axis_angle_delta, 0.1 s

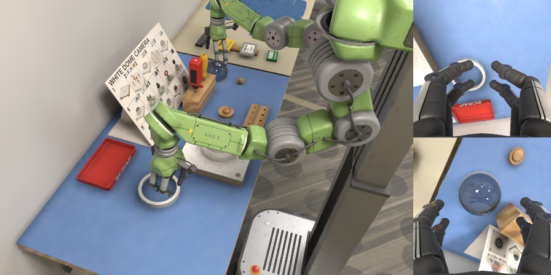R 533 -423 113, 0 1 -100, -58 81 1, 123, tips 18 -69 147, 18 69 146, -18 69 147, -18 -69 147. L 435 325 169, 0 0 -100, 26 97 0, 27, tips 19 22 147, 18 -22 146, -18 -21 146, -18 22 147. Base. Camera 143 904 1042, 21 -66 -72, -95 -32 2

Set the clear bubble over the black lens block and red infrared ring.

right position: 0.1 -0.3 -1.1; rotation: -0.52 -0.81 -0.26 0.5; gripper: 12.2; thumb: 0.0 0.0 0.0; index: 0.0 0.0 0.0; middle: 0.0 0.0 0.0; ring: 0.0 0.0 0.0
left position: 0.0 0.0 0.0; rotation: -0.27 0.96 -0.02 0.1; gripper: 2.7; thumb: 0.0 0.1 0.0; index: 0.0 0.0 0.0; middle: 0.0 0.0 0.0; ring: 0.0 0.0 0.0
base: 0.0 0.0 0.0
